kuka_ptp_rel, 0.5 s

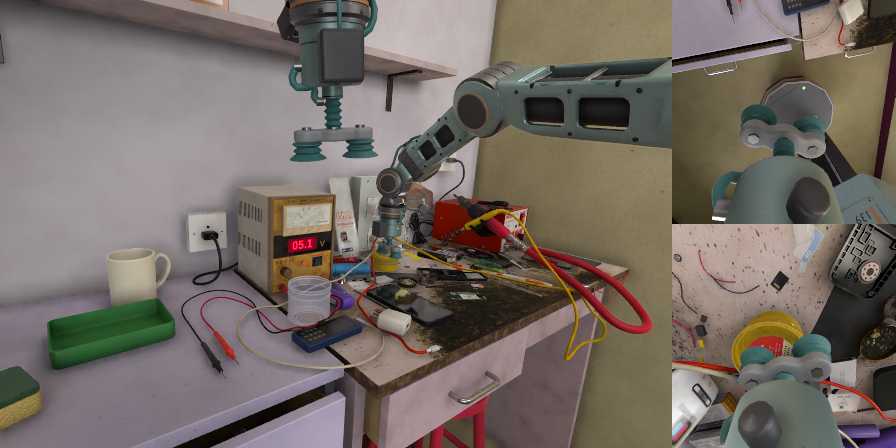R joints 102 26 -33 47 -40 -47 115, 600 -586 28, 0 -2 -100, -90 43 -1, 0. L joints 131 2 76 94 64 -40 141, 450 -56 288, 0 -15 -99, -74 -67 10, 40. Torso joints 596. Camera 279 229 298, 49 -84 -21, -86 -51 4

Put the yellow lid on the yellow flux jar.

R: PTP_REL {A1 3.00, A2 -1.56, A3 -4.21, A4 2.99, A5 -3.55, A6 1.38, A7 2.07}
L: PTP_REL {A1 0.19, A2 0.74, A3 0.51, A4 1.22, A5 -0.01, A6 0.41, A7 0.61}
